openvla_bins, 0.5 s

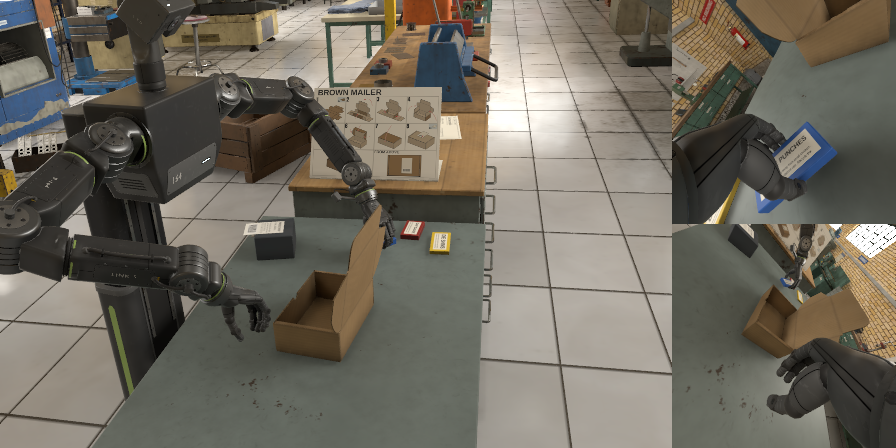R -172 207 1287, 19 93 32, 61 -37 70, 25, tips 12 20 105, 18 58 105, 3 58 105, -11 58 102, -23 60 92. L 112 53 1866, 7 90 43, -53 -33 78, 45, tips 14 -9 105, 17 -66 105, 3 -66 105, -11 -66 102, -23 -63 91. Base. Camera 900, -6 -90 -43

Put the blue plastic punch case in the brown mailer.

128 128 128 128 128 128 79 128 128 128 128 128 128 128 128 128 128 128 128 128 128 128 101 111 55 131 174 150 95 128 128 128 128 128 128 128 128 128 128 128 128 128 128 128 128 128 128
